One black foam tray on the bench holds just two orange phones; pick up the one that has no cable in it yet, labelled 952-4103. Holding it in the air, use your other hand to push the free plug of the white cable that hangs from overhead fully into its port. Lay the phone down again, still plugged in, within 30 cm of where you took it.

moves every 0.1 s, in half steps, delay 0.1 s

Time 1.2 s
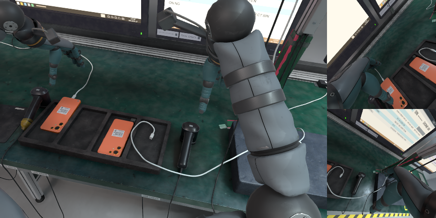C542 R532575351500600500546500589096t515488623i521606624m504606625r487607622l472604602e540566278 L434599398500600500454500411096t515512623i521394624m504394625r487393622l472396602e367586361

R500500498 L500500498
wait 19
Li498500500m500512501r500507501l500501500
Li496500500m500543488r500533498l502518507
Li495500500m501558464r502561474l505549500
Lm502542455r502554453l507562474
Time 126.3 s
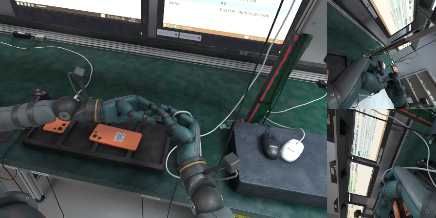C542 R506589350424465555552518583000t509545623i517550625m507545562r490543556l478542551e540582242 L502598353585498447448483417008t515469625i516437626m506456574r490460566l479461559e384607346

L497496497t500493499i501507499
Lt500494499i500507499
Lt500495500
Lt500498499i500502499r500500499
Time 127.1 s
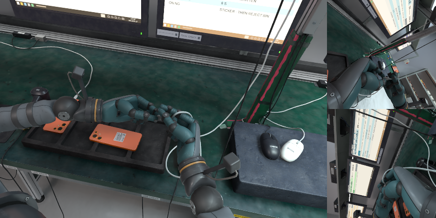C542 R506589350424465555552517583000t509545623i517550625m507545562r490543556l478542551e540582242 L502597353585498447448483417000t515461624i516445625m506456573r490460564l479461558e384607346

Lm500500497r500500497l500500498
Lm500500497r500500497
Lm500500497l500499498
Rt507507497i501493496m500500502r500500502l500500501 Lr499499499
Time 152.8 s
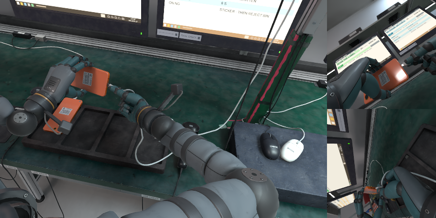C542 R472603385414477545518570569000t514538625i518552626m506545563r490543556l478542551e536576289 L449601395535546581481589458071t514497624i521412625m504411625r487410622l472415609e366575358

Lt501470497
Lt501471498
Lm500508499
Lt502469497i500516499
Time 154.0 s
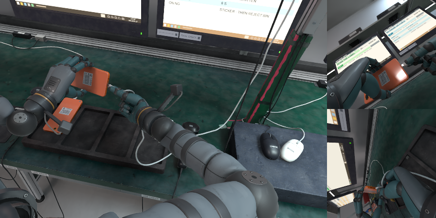C542 R472603385413477544518568571000t514538625i518552626m506545563r490543556l478542551e536577289 L449601394535546581481589458071t515497624i521412625m504411625r488410621l472415609e366575358

hold
hold
Lt503465496i499517499m500509499
Lt502467496r500504501
hold
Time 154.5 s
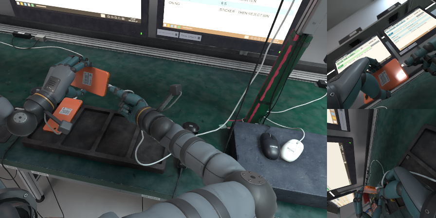C542 R471603385413477544518568571000t514538625i518552626m506545563r490543556l478542551e536577289 L449601395535546581481589458071t515497624i521412625m504411625r488410621l472415609e366575358

R495498497500498498500 Lt502468497i500516500
R495496497496494493500 Lr500503500
R498496498495492487500 Lr500502500
R500496498494492485500 Lt503466496i500517499
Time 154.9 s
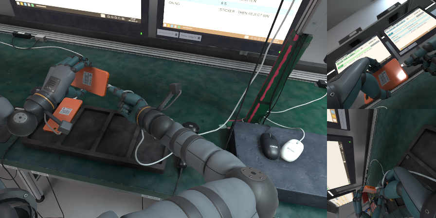C542 R471603385412479543518569571000t514538625i518552626m506545563r490543556l478542551e536574290 L449601395535546581481589458071t514497624i520411626m504411625r487410622l472415609e366575358

R500498498493492485500 Lt503464496i500519499m501510499r500503500
R498498498493494489500 Lt503464495
R498498498496496493500 Li500518499
hold
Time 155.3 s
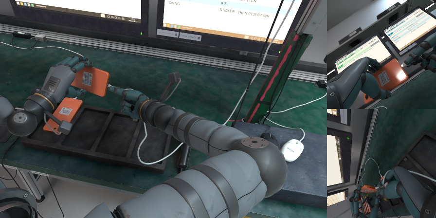C542 R471603385408491539522570568000t514538625i519552626m506545563r490543556l478542551e535563294 L449601394535546581481589458071t514497624i520412626m504411625r487410622l472415609e366575358

hold
R497498497500502498500 Lt504466496
R499498494t503523492i501480492
R501498494500504498500t504524491i502479491
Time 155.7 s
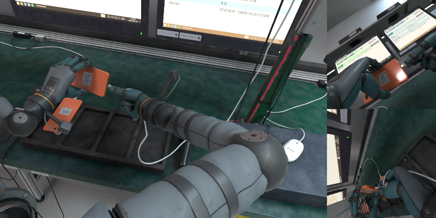C542 R471603385408493539523570568000t514538625i519552626m506545563r490543556l478542551e535561295 L449601394535546581481589458071t514497624i520411626m504411625r487410622l472415609e366575358

R501500494499506496500t503524491
hold
Lt503467496i500516499m500509499
R498500498
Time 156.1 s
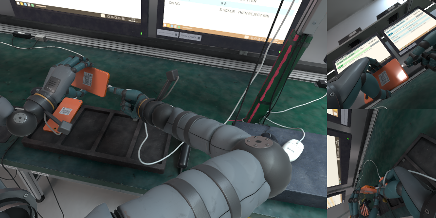C542 R471603384409494541526570567000t513538625i516553626m506545563r490543556l478542551e536562293 L449601394535546581480589458071t514497624i521412626m504411625r487410622l472415609e366575358

R496500499
R496500499 Lt504467497
Lt504468497m500508499
Lt505469497i499515499
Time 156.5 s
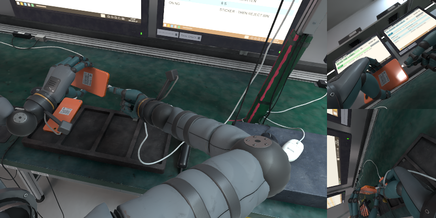C542 R471603385409495541526570566000t513538625i516553626m506545563r490543556l478542551e536563294 L449601394535546581480589458071t514497624i521412625m504411625r487410622l472415609e366575358

hold
hold
R495498497497496497500
R496496499496494491500
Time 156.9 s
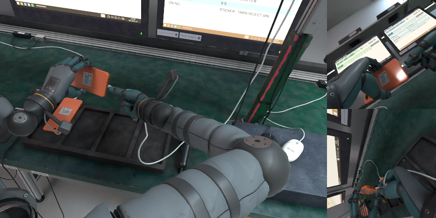C542 R471603385409495542526570566000t513538625i516553626m506545563r490543556l478542551e536563294 L449601394535546581480589458071t515497624i520412625m504411625r487410622l472415609e366575358

R496494501495494489500 Lt504470498i500514500
R496494501495494489500 Lt504471498
R494494501496494491500
R492494502496494493500 Lt504467497i500516500
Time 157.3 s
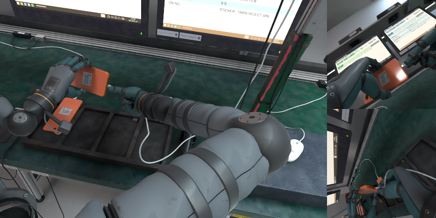C542 R471603385407503538529570565000t512538625i516553626m506545563r490543556l478542551e533553297 L449601395535546582481589458071t515497624i520412625m504411625r487410622l472415609e366575358

R492496500 Lt505464495i500518499m500509498
R490496500 Lt505462495m500510499r500504500
Lt505461495i500519499
Lt505462495m501510499
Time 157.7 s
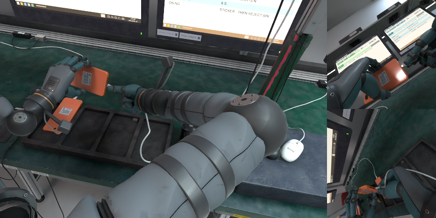C542 R471602386407506536530570564000t512538625i516552626m506545563r490543556l478542551e531549299 L448601395535546582481589458071t514497624i520412625m503411625r487410622l472415609e366575358

hold
hold
R491496498504502499500t507535484i507468483m500500501r500500501
R489496496506504499500t509547472i510457471
R489498496508504500500t509548471i510456469
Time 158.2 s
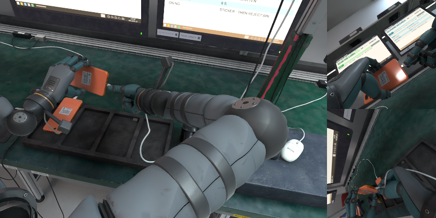C542 R470602386407506537531569565000t512539625i516552626m506545563r490543556l478542551e532550299 L448601395534546582481589458071t514497624i520412625m503411625r487410622l472415609e366575358

R487498499510506500500t510547471m500500499r500500499
R485498499508506500500
R484496500505504503500
R484496500505502503500 Lt508462495
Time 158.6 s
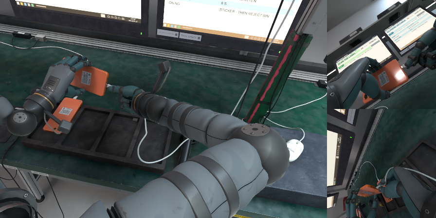C542 R470602386409504542534566567000t511544623i516557627m506545563r490543556l478542551e535559296 L448600395534546582481589458071t512497624i520412625m503411625r487410622l472415609e366575358

R485496499502500502500
hold
Lt510462495
hold
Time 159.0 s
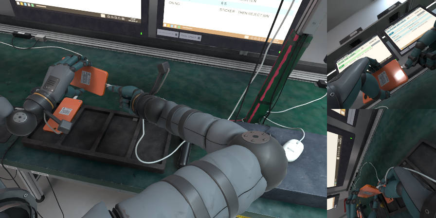C542 R469602387410504544535566567000t511545623i516558627m506545563r490543556l478542551e535562295 L448600395534546582481589458071t512497624i520412625m503411625r487410622l472415609e366575358

R487496499502498500500
R485494497500502498500t511540474
R482492494499508494500
R482490494498510492500e498522500
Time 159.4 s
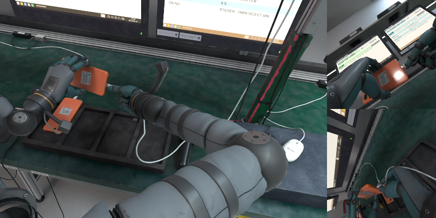C542 R469602387411506546538566565000t511547623i516558627m506545563r490543556l478542551e535562295 L448601395534546582481589458071t513497624i520412625m503411625r487410622l472415609e366575358

R481490496499508494500e495518505
R479492499499504496500
R479492499499502496500
hold
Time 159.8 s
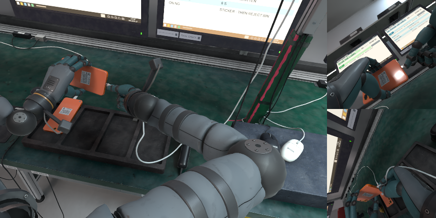C542 R469601386415511552546565561000t511547622i516559627m506545563r490543556l478542551e536565294 L448600395534546582481589458071t513497624i519412625m503411625r487410622l472415609e366575358

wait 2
R484494500
R482492500
R482492502
hold
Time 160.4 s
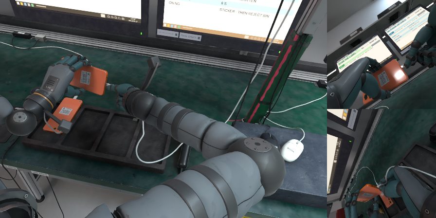C542 R468601386416512552547565560000t510548622i516560628m506545563r490543556l478542551e535564294 L447600395534546582481589458071t513497624i519412625m503411625r487410622l472415609e366575358

R482492500t511537476i511448467
hold
R482492500
Lt510462495
R484492500
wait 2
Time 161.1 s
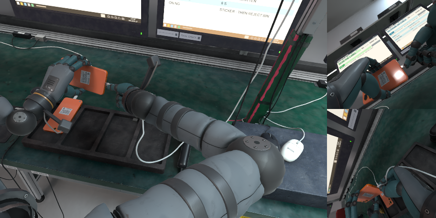C542 R468601387416512552547565560000t510549622i516560628m506545563r490543556l478542551e535564295 L447600396533546582481589458071t514497624i519412625m503411625r487410622l472415609e366575358

R482492500502494502500
R482492502502490502500
R482492502502490500500
R482490502502490500500
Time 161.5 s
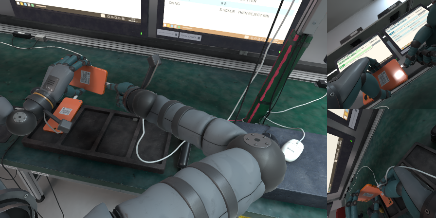C542 R468601387415512551546565561000t510549622i516560628m506545563r490543556l478542551e535562295 L447600396533546582481589458071t514497624i519411625m503411625r487410622l472415609e366575358

R482490502500492500500
R482490502502492498500 Lt508461494i501520499
R482490500
R482490500
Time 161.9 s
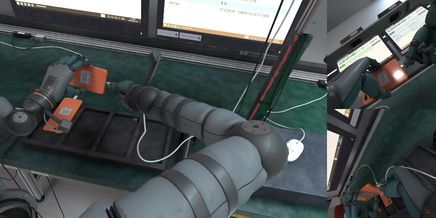C542 R468600387413515547545564562000t510549622i516561628m506545563r490543556l478542551e534557297 L447600396533546583482589458071t515497624i519411625m503411625r487410622l472415609e366575358

Lt507463495i502520499
Lt507464495i502519499
Lt506466496
R481492498502496502500 Li502518499m501509499r500504500
Lt506467496
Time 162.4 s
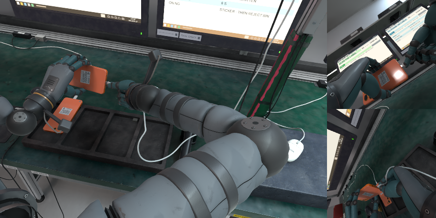C542 R468600388413515547545564562000t510549622i516561628m506545563r490543556l478542551e534557297 L447600396533546583482589458071t515497624i519411625m503411625r487410622l472415609e366575358

hold
R478492501500496498500
R476490501499494496500
R474490502501494496500 Lt506468497i502517500
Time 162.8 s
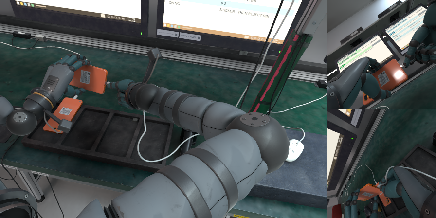C542 R468600388413517546546564562000t510549622i516561628m506545563r490543556l478542551e534555297 L447600396533546583482589458071t514497624i519411625m502411625r486410622l472415609e366575358

R474490502501496496500
R474490502501496496500
R474490502500496498500 Lt508465496i502519499
Lt505459493i501521498m502511499r501505500
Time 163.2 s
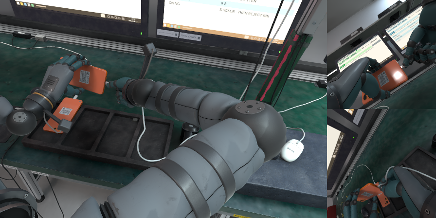C542 R467600388414522546549563561000t510550621i515562628m506545563r490543556l478542551e532551299 L447600396533546583482589458071t512497624i519411626m502411625r486410622l472415609e366575358

R475492499502494502500 Lt506456492i501523498m502512499
R477492499
Lt509459493i502522498
Lt509462495i502520499m502511499
R477490499506498507500 Lt510463495i502519499r501505500
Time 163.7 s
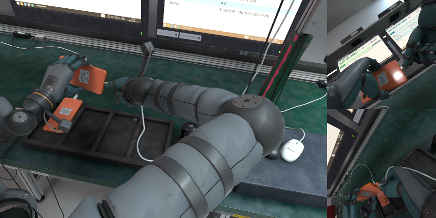C542 R467600388414524545549563561000t509550621i515562628m506545563r490543556l478542551e531550300 L447600396533545583482589458070t509496624i519411625m502410625r487409622l472415609e366575358

R477492499507498511500 Lt510465496i501518499
R477494499507498511500 Lt508465496m502510499
R477494499507498511500 Lt508466496r501504500
R475494499507498513500 Lt508466496
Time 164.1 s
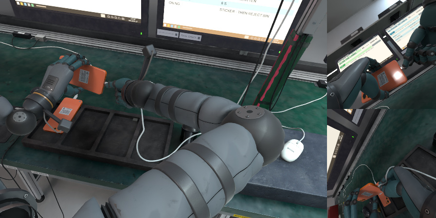C542 R466600388414519547547564561000t509550621i515562628m506545563r490543556l478542551e532554299 L447600396533545583482589458071t508496624i519411625m502410625r487409621l472415609e365575358

R475492499507498513500
R475492499507498513500 Li502518499
R475492499507498511500
R475490499506498507500
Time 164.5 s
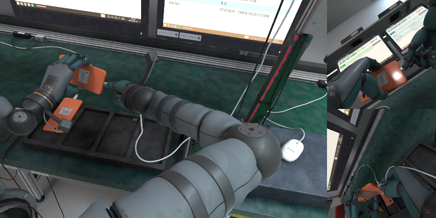C542 R466600388414512549544565562000t509550621i515562628m506545563r490543556l478542551e534561297 L447600396533545583482589458071t506496624i519411625m502409625r488408621l472415609e365575358

hold
hold
hold
R476490501506496507500
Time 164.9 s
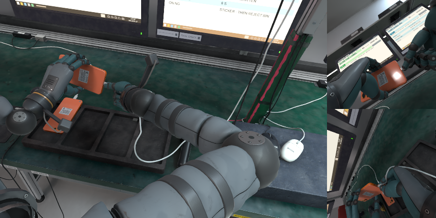C542 R466600388414511550544565562000t510550621i515562628m506545563r490543556l478542551e534563297 L447600396533545583482589458071t506496624i519411625m502409625r488408621l472415609e365575358

R474490502506496509500
R473488500506494509500
R471488500507494511500
R472488502507496511500
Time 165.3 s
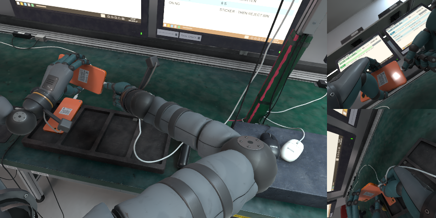C542 R465601388414507550542566562000t510550621i515562628m506545563r490543556l478542551e534566296 L447600396533545583482589459071t506495624i519411625m502409625r488407621l472415609e365575358

R471488500506496509500
hold
R473486500505494505500
hold
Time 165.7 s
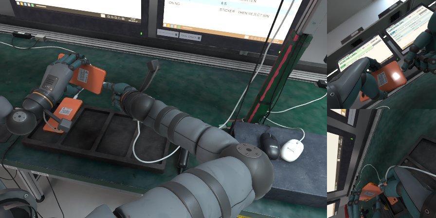C542 R465601388414504551540567563000t510551621i515563628m506545563r490543556l478542551e534569296 L447600396533545583482589459070t505495623i519411625m502409625r488407621l472415609e365575358

hold
R483490498
R494490493
R502492491
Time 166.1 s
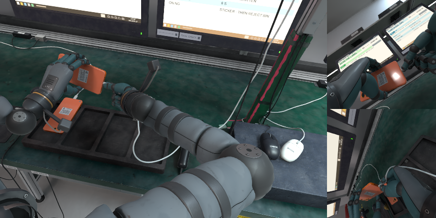C542 R465601388414503550539567563000t510551621i515563628m506545563r490543556l478542551e534569295 L447600396533545583482589459070t505495623i519411625m503409625r488407621l472415609e365575358

R506494490
R508496490 Lt507467496
R508498492
R509498494 Lt503467496i500517499m500509499
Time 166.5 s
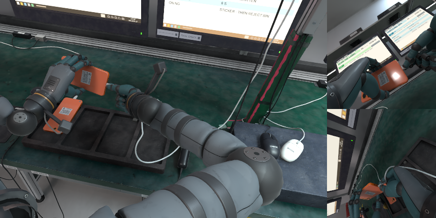C542 R468601387413502549538566565000t510550621i515563628m506545563r490543556l478542551e536568293 L448600395535546582481589458071t510496624i520411625m504410625r488408621l472415609e366575358

R509498494
Lt500468496i500516499
hold
Lt498469496
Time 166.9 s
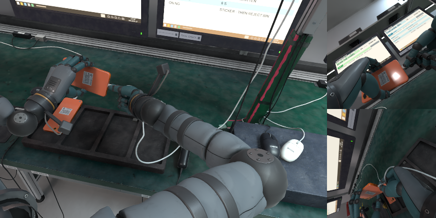C542 R470601386412501548537566565000t510550622i515562628m506545563r490543556l478542551e536567292 L449600394535546581481589458071t511496624i521411625m504410625r488408621l472415609e366575359

Lt497469497
Rt510534477i511448470 Lt497470497m501508500
Rt508520488i507459481m500500502r500499502l500499501 Lt497471497i500515500r500504501
R502498498t505490501i502488495m500499506r500499504l501499502 Lt497469496i500516499
Rt504469503i499515498m500497508r500497507l501498507 Lt497464494i500519499m500510499r501504500
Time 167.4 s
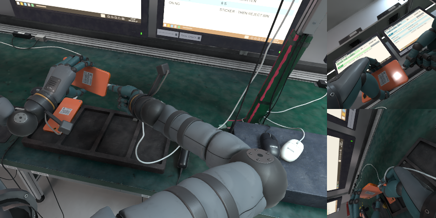C542 R469601386412501548537566565000t511546623i516559627m506545564r490542557l478541552e536567292 L449600394535546582481589458071t510496624i521411625m504410625r488408621l472415609e367575359

Rt504468501i499524498m500499508r500498507 Lm500511499
Rt503474500i499527498m500500505r500499505 Lt499465495
Rt501490499i500517497l500500502 Lt502467496i500518499
Rt500499500m500500503r500500502 Lt503468497i500516499m500510499
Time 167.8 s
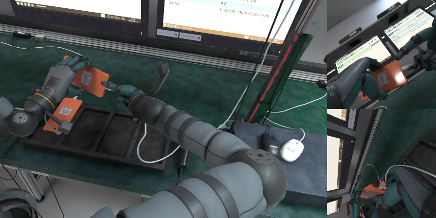C542 R470601386412501548537566565035t515513624i515582624m506543573r490540565l479540558e536567292 L449601394535546581481589458070t505496623i521412625m504409625r490407621l472415609e366575358

Ri500504500l500499501
Ri500500501 Lt503470497
R498498498i500497501 Li499515499
R496498499i500495501 Lm500509499
R495500497i499495501 Lt503471498i499514500
